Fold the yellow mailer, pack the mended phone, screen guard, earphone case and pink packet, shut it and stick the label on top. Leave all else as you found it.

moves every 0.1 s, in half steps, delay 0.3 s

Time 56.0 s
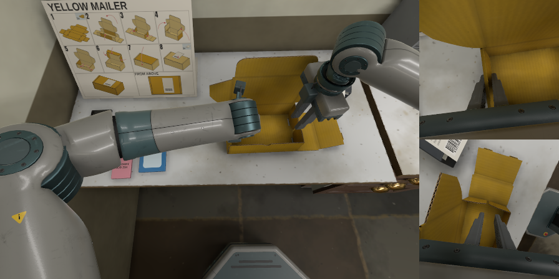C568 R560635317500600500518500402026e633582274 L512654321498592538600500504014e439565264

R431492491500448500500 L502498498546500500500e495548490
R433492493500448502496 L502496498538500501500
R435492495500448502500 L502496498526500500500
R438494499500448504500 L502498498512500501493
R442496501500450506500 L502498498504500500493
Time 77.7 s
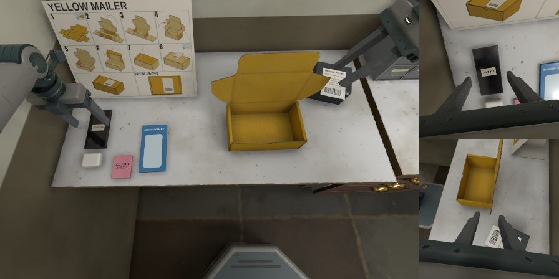C568 R585613340453588494497505600047e656561269 L401647325500600500600500504089e411563241

L502574500
L502554500
L502528498
R502498496
hold
hold
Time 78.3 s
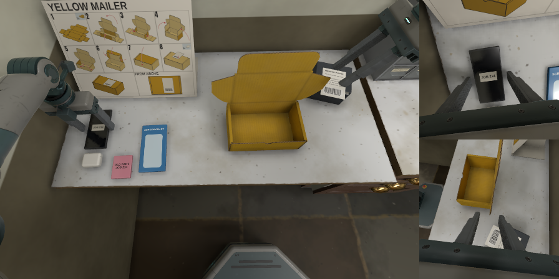C568 R585613340453588494497505600047e656561269 L401657325500600500600500504089e413568243

hold
L502496498500500500460
L502496498500500500460
L502496498500500500460
L502496498500500500490
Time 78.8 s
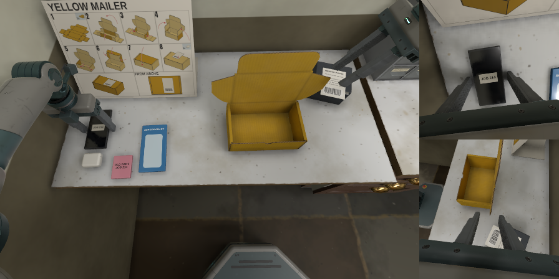C568 R585613340453588494497505600047e656561269 L401659325500600500600500504085e413569243

L504496498500500500490
L504496496500500500490
hold
hold
L502496498
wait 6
L504496496
L504494496
hold
hold
L520454494502514500500
L542416493502528500500e483454487
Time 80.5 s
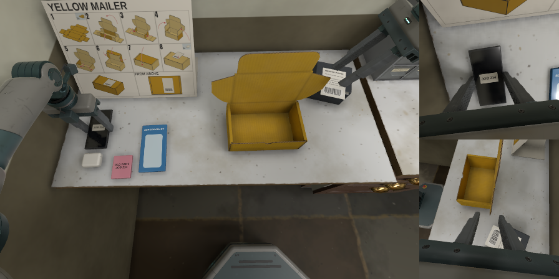C568 R585613340453588494497505600047e656561269 L402659325500600500600500504072e413569243

L563400489500542500500
L581410486500548500500
L593436485498550500500
L601460486500550500500
L607476486498552500500
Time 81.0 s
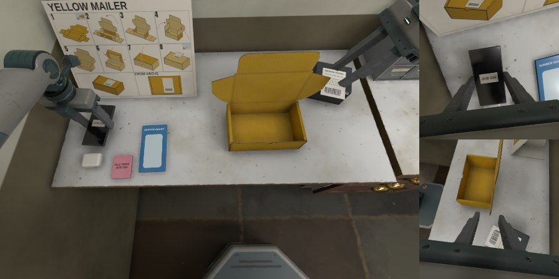C568 R585613340453588494497505600047e656561269 L408649324500600501599500489072e410564240

L609482485500552498500e513488513
L611484485500552498500
L611486483500552498500
L611486483500552500500
L609486485500550500500
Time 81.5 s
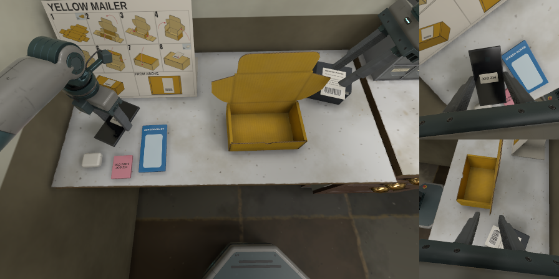C568 R585613340453588494497505600047e656562269 L427642322500600500590501455072e409559239

L609486485500550500500e529496532
L609486485500550500500e533492536
L611486485500552500500e537492539
L611486483500552500500e537494537
L611486483500552500500e543496543
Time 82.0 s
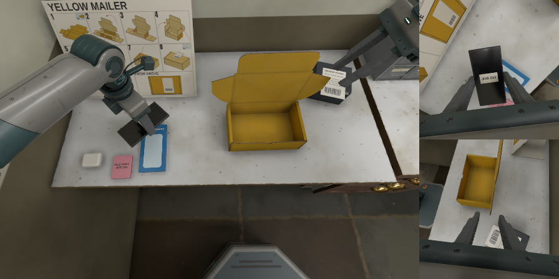C568 R585613340453588494497505600047e656561269 L449640320500600501569501427072e412558242

L609488483500552500500e543498541
L609488485498550500500e550496544
L611488485500550498500e549496542
L621488487500548498500e562498551
L632490490500544498500e572496555
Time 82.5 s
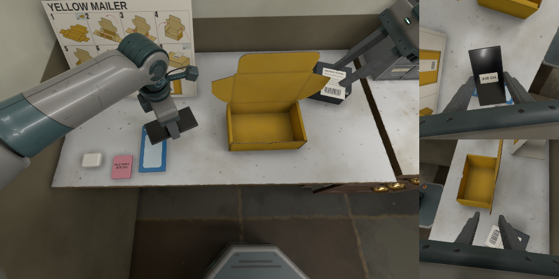C568 R585613340453588494497505600047e656561269 L470638317499600501539501408072e419556249

L642492493500534500500
L648496498500522500500
L651496502500512500500
L651498504500508500500
L651500504500506500500e619504557
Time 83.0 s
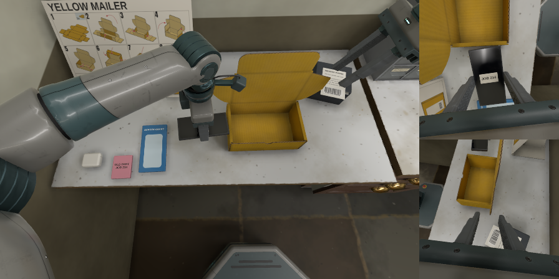C568 R585613340453588494497505600047e656562269 L495637315500600500511500401072e430555258

L651500504502506498500
L651500506502506498500
L643502505502506498500
L604500502
L560498499
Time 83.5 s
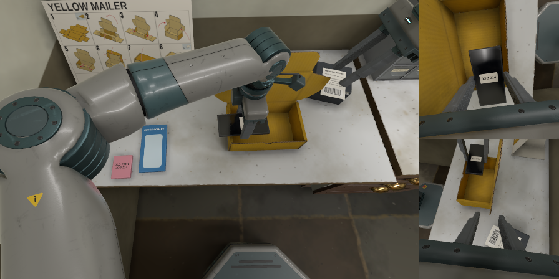C568 R585613340453588494497505600047e656561269 L525637317500600500505500400072e452555270

hold
hold
L498496498500500500500
hold
hold
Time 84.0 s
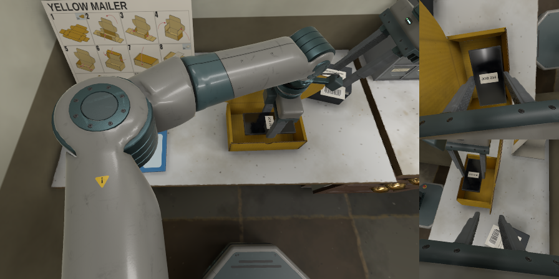C568 R585613340453588494497505600047e656561268 L541637318500600500503500400072e467557275

L499532508e516518505
L499570516500500502500e527538506
L499602516
L499608510
L498586504
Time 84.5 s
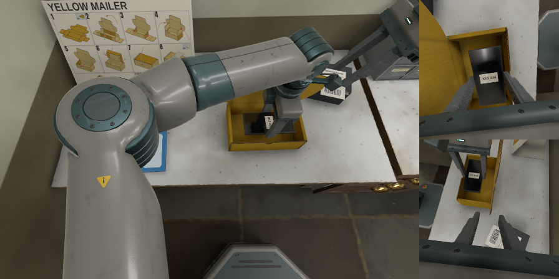C568 R585613340453588494497505600047e656561268 L541640318500600500503500400072e468557275

L498558498
L498530496
L500512496500500500510
L500504498500500500508
hold
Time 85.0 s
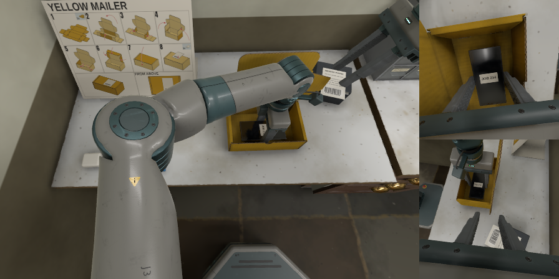C568 R585613340453588494497505600047e656562269 L541657320499600500503500400072e472568275

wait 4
L498498498
L496500498
hold
hold
L496454498
L494410496500502500503e488450499
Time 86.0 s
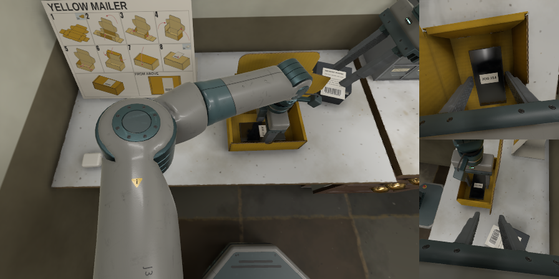C568 R585613340453588494497505600047e656562269 L541658320499600500503500400080e472569275

L476378496500508500500e470428496
L449380492500514500506
L413410489500524500500
L383440489500534500506
L363464487498540500500e389480461
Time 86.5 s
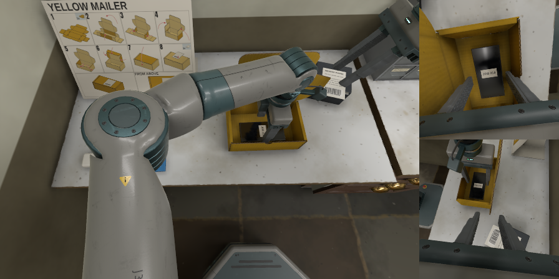C568 R585613340453588494497505600047e656561269 L540651320499600500502500400083e470563275

L354476485498542500505e386490455
L354480485498542500500e392488450
Re492500503 L356482485500544500503
L370488484500546500500
L388490485498548500500
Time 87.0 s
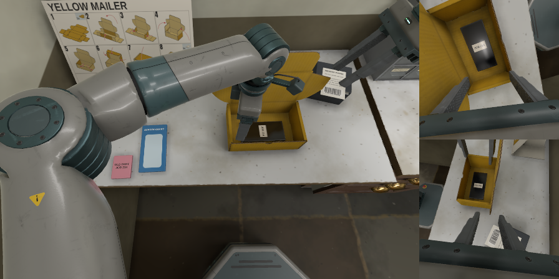C568 R585613340453588494497505600047e656561269 L521636319500600500483500401100e450555269

L407496485498548502500
L423500486498550502500
L433504487500550502500
L439504487500550500500
L443506484500550500500
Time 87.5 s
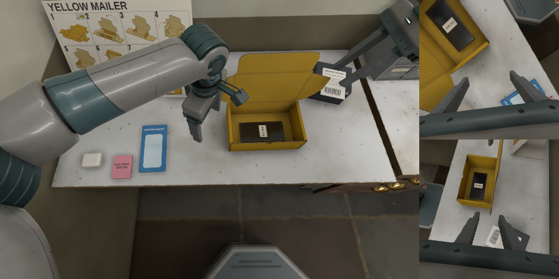C568 R585613340453588494497505600047e656561268 L494634316500600500451500413103e431553259

L447506484500550500500
L447506486500550500500
L447506486500550500500
L447504488500550500500
L447504486500552500500
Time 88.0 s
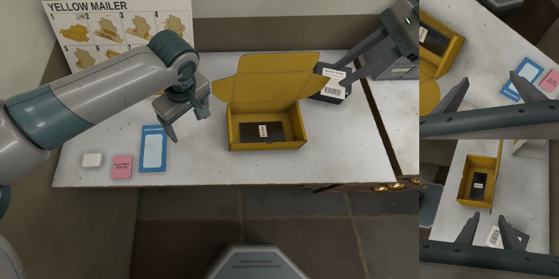C568 R585613340453588494497505600047e656561269 L481635314500600500424500435103e423555252

L445506486500552502500
L443508486500550502500
L435516485500550500500e472504470
L426526482500548500500
L412546479500538500500
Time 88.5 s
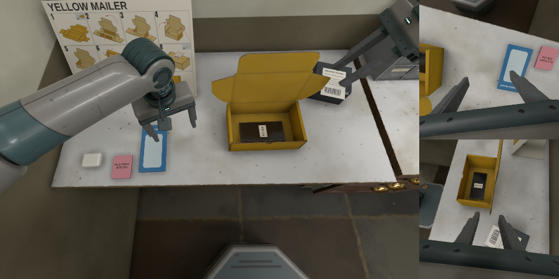C568 R585613340453588494497505600047e656561269 L471636311500600500406500465103e416556246

L406560477500524500500
L426550482500512500500
L455532489
L482510495
hold
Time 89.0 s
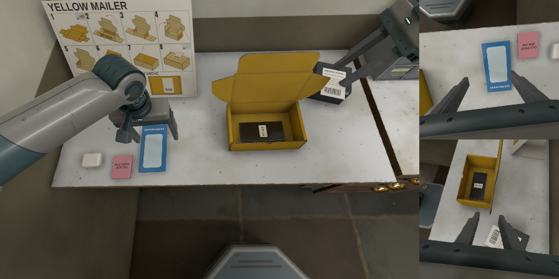C568 R585613340453588494497505600047e656561269 L456643308500600500400500494103e409559238

hold
hold
hold
hold
L504498498
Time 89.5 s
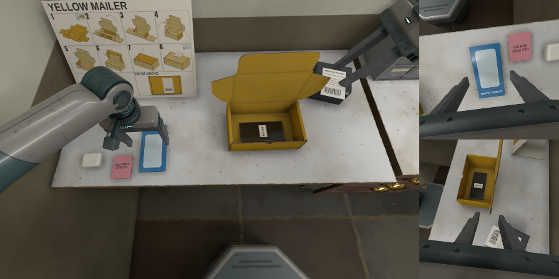C568 R585613340453588494497505600047e656561269 L450647307500600500400500496103e407561236

hold
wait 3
L504536498
L504570498
L504576498
L502554500
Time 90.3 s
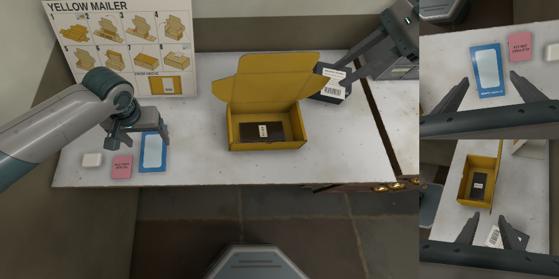C568 R585613340453588494497505600047e656561269 L450647307500600500400500496103e407561236

L500526500
L502510498500500500500
hold
hold
hold
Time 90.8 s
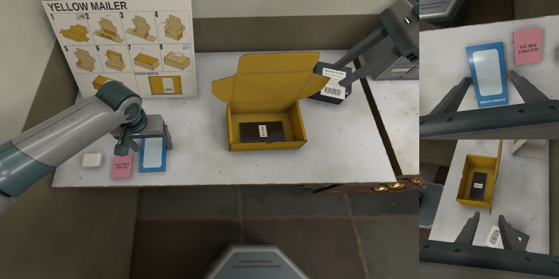C568 R585613340453588494497505600047e656561269 L450658307500600500400500496103e408566237

L500498498500500500460
L500498498500500500460
L500498498500500500460
L502498498500500500490
L502498498500500500490
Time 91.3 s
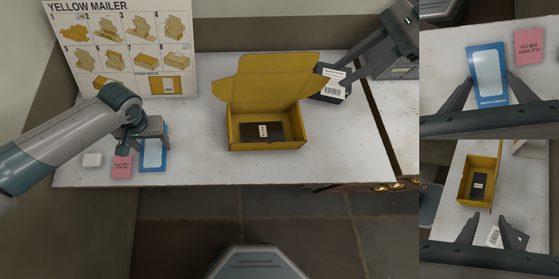C568 R585613340453588494497505600047e656561269 L450659307500600500400500496085e408567237

L502498498500500500490
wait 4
L516458501500486500500e509480513
L533422505500472500500e509464513
L545406509500460500500e516460521
L547420508500454502500e522468528
L547442508500450500500
L547460510500450500500
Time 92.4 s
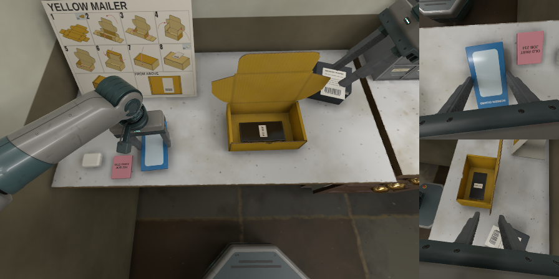C568 R585613340453588494497505600047e656561269 L453653308500600500401500487083e408564238

L545472509500450500500
L545478509500450500500
L545482509500450500500
L543484509500450500500
L543488509500450500500
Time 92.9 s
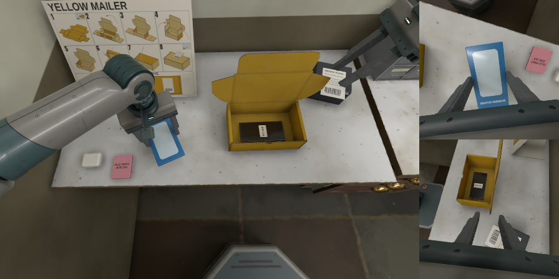C568 R585613340453588494497505600047e656561269 L462643310500600500411500455083e412559242

L543488509500450500500
L543488509500450500500e530492528
L545488509502450500500e530488528
L543488509502450500500e530490528
L543488507500452500500
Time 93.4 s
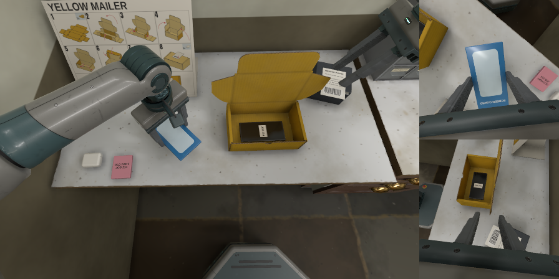C568 R585613340453588494497505600047e656561269 L470641312500600499431500428083e416559247

L543488509500452500500
L545488509500450500500
L549488508500450500500
L557488508500450500500
L573490508500452500500
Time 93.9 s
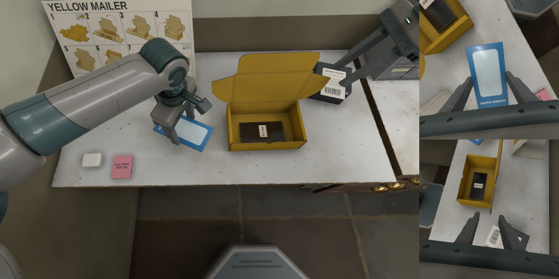C568 R585613340453588494497505600047e656561269 L478639314500600500459500409083e421557251

L593492509500456502500
L615494509500466500500e583498556
L633496508502478500500e595498559
L643498507502488500500e607498560
Re494502502 L647502505502492500500e611508558
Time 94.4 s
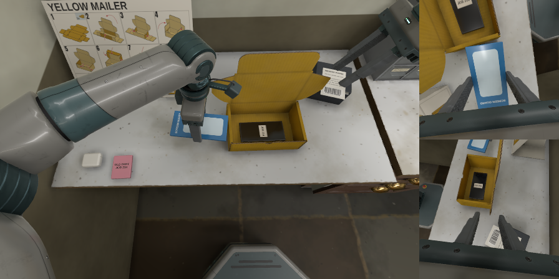C568 R585613340453588494497505600047e656561269 L492637316500600499491499400083e429557258

L647500507e616508553
L647500507500494500500e622510549
L647502505e628510544
L639502503500494498500e623508537
L602500502e592510525
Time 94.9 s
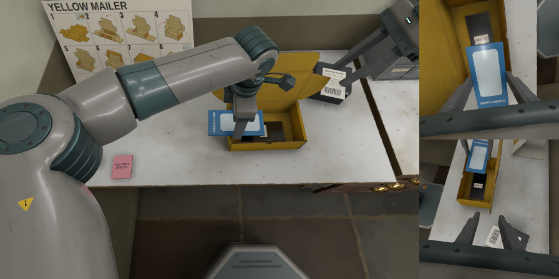C568 R585613340453588494497505600047e656561268 L520637319499600500499500400083e449556269

Le551506512
hold
L506498498502500500500
hold
hold
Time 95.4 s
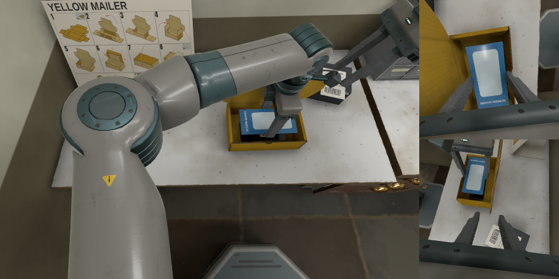C568 R585613340453588494497505600047e656561268 L541638320500600499502499400083e469557275

L498530502
L494560504
L494588504
L494592502
L496576500
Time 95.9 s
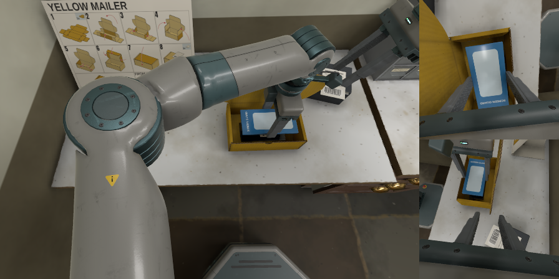C568 R585613340453588494497505600047e656561268 L542640320499600500502500400083e470557275

L498552498
L498526498
L500512496502500500510
L500502498502500500508
hold
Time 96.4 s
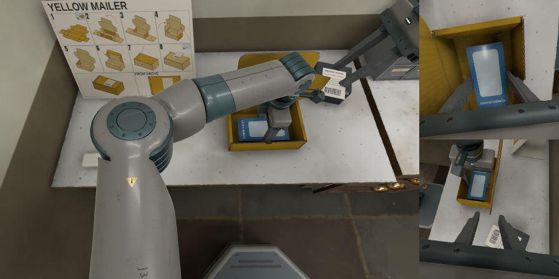C568 R585613340453588494497505600047e656561268 L541655321499600500502500400083e471568275

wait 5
L496498498
hold
hold
hold
hold
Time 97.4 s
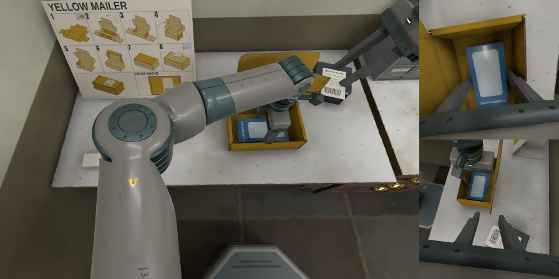C568 R585613340453588494497505600047e656561268 L541656321499600501502501400091e471569275

L498452496e496470500
L492408497500500500495e490442501
L461384495
L427394490498500500491
L391424486
L367452486498500498493
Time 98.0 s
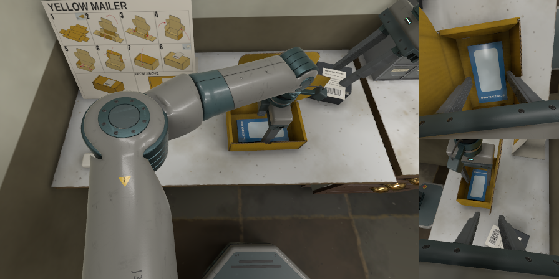C568 R585613340453588494497505600047e656561268 L540648321500600501502501400086e470565275

L352470485e384484457
L348478484500500500494
L346480482
L348482480
L348488476e395494434
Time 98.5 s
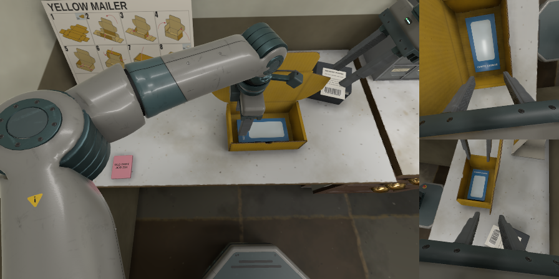C568 R585613340453588494497505600047e656561268 L518636319500600500502500400065e452556270

L347494472
L347498468
L349500464
L349502464
L349502462e422504422
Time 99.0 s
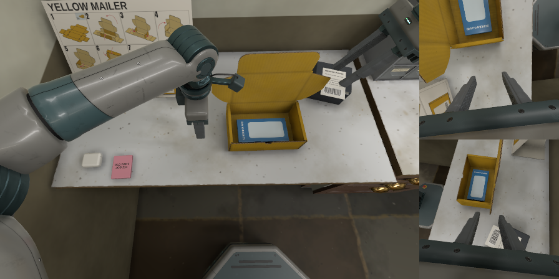C568 R585613340453588494497505600047e656561268 L488634315500600501502501400065e429554257

L349502464e425504418
L351502463e431502417
L351502463e440508422
L351502463e446508424
L351502461e450506422
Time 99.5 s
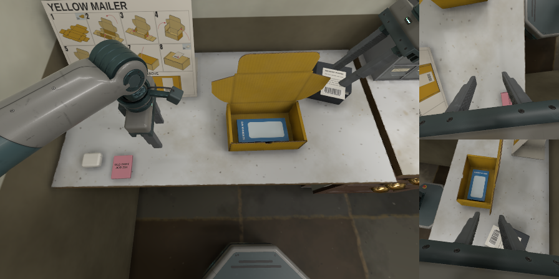C568 R585613340453588494497505600047e656561269 L458634308500600501502501400065e410555240

L351504461
L351510463
L355522463
L363544465
L377560469
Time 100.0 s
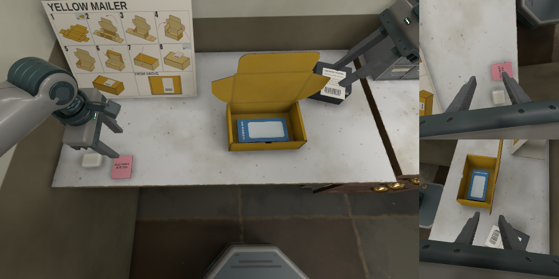C568 R585613340453588494497505600047e656561269 L431635302500600501502501400065e398556223

L414552479
L451530488
L481510493
hold
hold
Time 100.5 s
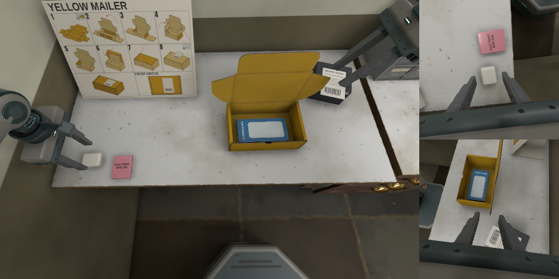C568 R585613340453588494497505600047e656561269 L404644296500600500502500400065e393560212

hold
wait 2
L504496498
L506496500
hold
hold
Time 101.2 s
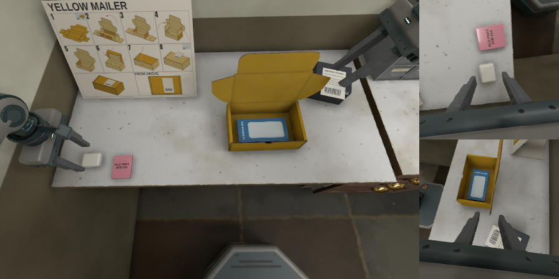C568 R585613340453588494497505600047e656561269 L402645295500600501502501400065e393561211

hold
hold
L502520498e505500514
L502544498498498500500
L502564498
L502570500
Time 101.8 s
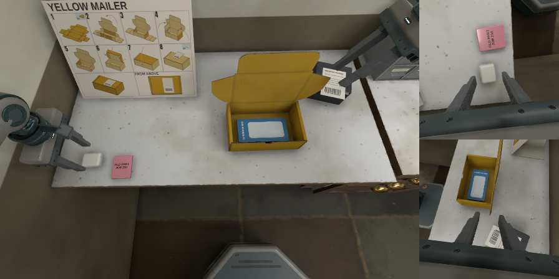C568 R585613340453588494497505600047e656561269 L403645296500600501502501400065e393561212

L502558500
L502540498
L500520498
hold
hold
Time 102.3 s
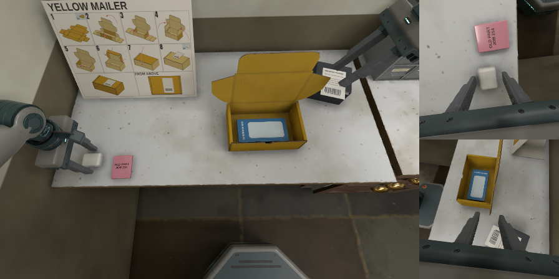C568 R585613340453588494497505600047e656561269 L403656296500600499503499400065e394564215

hold
L502498498500500500460
L504498498500500500460
L502498498500500500460
L502498498500500500490
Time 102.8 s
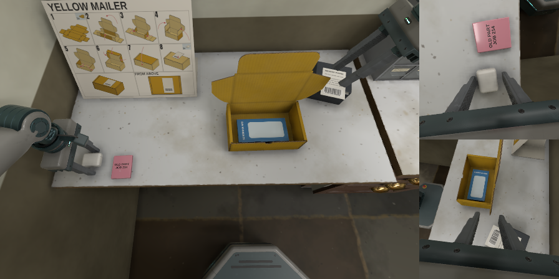C568 R585613340453588494497505600047e656561269 L403659296500600500503500400065e394565215

L502498498500500500490
L502498498500500500490
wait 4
L522454502
L545416509
L577398516
Re492502505 L606410520e517468537
L630438526e526476554
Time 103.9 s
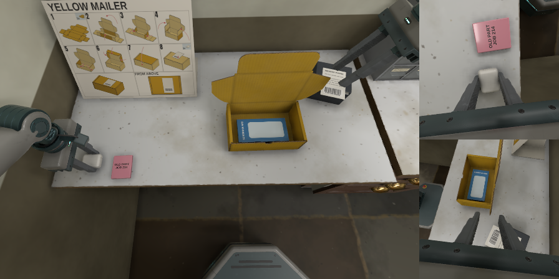C568 R585613340453588494497505600047e656561269 L403658296500600499503499400045e394564215

L643460529e537482569
L649476531e544492579
L653482530e548492578
L655484530e555496584
L655484530e563492587
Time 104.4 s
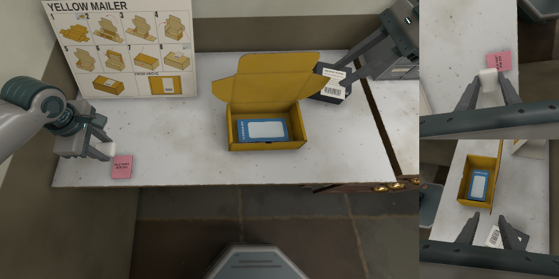C568 R585613340453588494497505600047e656561269 L420644300499600500503500400045e397559221

L655484530e567494587
L653486530e573494587
L653484530e579494586
L653486530e587494588
L653484530e595494587
